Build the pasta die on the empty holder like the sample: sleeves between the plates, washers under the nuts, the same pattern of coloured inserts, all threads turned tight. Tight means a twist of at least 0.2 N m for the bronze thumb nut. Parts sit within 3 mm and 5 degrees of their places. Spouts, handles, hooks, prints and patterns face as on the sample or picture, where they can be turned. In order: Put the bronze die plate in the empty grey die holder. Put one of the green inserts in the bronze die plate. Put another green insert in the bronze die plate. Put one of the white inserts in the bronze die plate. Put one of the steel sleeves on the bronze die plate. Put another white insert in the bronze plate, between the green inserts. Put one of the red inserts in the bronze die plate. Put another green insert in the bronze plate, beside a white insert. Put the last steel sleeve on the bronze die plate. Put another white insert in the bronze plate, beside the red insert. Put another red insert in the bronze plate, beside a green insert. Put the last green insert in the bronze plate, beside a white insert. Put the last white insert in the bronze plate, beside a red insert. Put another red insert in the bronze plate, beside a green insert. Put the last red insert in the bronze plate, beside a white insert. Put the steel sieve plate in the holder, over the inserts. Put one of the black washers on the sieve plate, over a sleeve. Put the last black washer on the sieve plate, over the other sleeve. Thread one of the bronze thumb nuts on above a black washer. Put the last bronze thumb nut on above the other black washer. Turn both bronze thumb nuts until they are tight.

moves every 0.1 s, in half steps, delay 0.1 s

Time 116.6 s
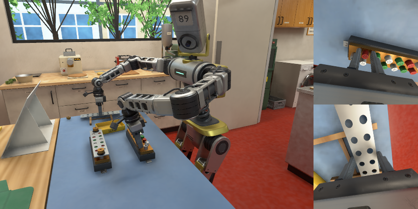C518 R402625580500600500471500596058e460543612 L478616456520598507464500593024e519551404

R500492500500500500490 L500468500e500480498
R500482500500500500490 L502462500500498500500e503480497
R498468498 L507456495500488502500e510476492
R501458496 L514454491499474504500
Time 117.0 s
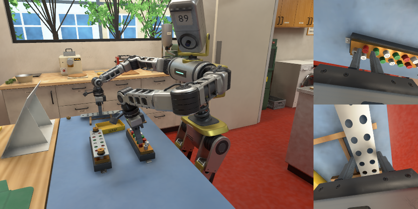C518 R402623580500600500471500596058e461542612 L478609456520598508462500593024e520546402

R508442481500494500500 L521464488497460505500
R517436461500484500500 L528480486497452505500
R526442436500476500500 L530492484497448505500
R537454418500470500500 L531498482495446503500
